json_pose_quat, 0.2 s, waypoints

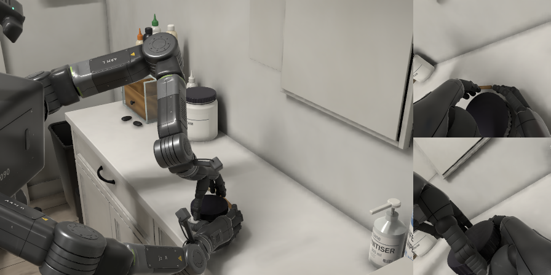R 505 201 48, -45 86 -24, 87 49 12, 96, tips 14 -22 116, 21 116 118, 4 115 120, -13 116 117, -28 114 95. L 508 193 87, 8 -2 -100, -29 -96 0, 96, tips 16 16 121, 21 -109 122, 4 -110 123, -13 -110 120, -28 -105 102. Camera 780 -892 811, -22 87 -43, 97 24 -1
{"right": {"position": [0.505, 0.201, 0.048], "rotation": [0.507, -0.366, -0.697, -0.350], "gripper": 0.096, "thumb": [0.014, -0.022, 0.116], "index": [0.021, 0.116, 0.118], "middle": [0.004, 0.115, 0.120], "ring": [-0.013, 0.116, 0.117], "little": [-0.028, 0.114, 0.095]}, "left": {"position": [0.508, 0.193, 0.087], "rotation": [0.005, 0.988, -0.147, 0.044], "gripper": 0.096, "thumb": [0.016, 0.016, 0.121], "index": [0.021, -0.109, 0.122], "middle": [0.004, -0.110, 0.123], "ring": [-0.013, -0.110, 0.120], "little": [-0.028, -0.105, 0.102]}}

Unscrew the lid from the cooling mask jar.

{"right": {"position": [0.505, 0.201, 0.047], "thumb": [0.015, -0.019, 0.117], "middle": [0.004, 0.116, 0.120], "ring": [-0.013, 0.117, 0.116], "little": [-0.028, 0.113, 0.096]}, "left": {"position": [0.508, 0.193, 0.084], "little": [-0.028, -0.109, 0.099]}}
